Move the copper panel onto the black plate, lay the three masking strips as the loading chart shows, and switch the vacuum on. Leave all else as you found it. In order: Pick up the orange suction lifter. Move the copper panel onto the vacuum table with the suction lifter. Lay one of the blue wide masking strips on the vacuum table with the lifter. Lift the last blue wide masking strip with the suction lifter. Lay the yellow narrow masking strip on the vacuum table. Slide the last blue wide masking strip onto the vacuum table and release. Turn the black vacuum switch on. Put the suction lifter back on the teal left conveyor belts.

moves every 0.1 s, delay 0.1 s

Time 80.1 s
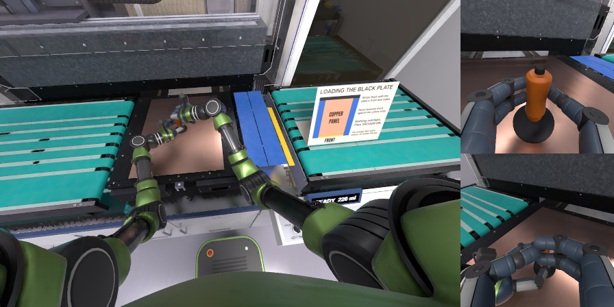C556 R438625397433537564569500572000t500497628i512505630m488505630e528635303 L430654407526517595596500474022t500520645i512480646m488481646e431647278

hold
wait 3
R502497498
hold
hold
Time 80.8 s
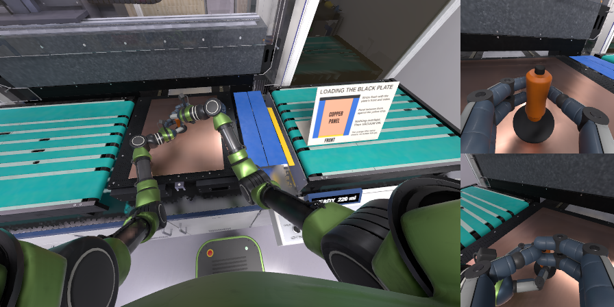C556 R438624397433537564569500573000t500497628i512505630m488505630e527635303 L430654407526517595596500474022t500520645i512480646m488481646e431647278

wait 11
Lt500472487i500526488
hold
hold
hold
hold
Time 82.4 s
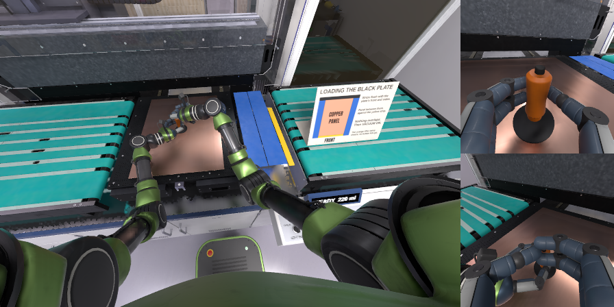C556 R438624397433537564569500573000t500497628i512505630m488505630e527635303 L430654407526517595596500474022t500520645i512481646m488481646e431647278

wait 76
L501497498500499500500
hold
hold
hold
L502497499
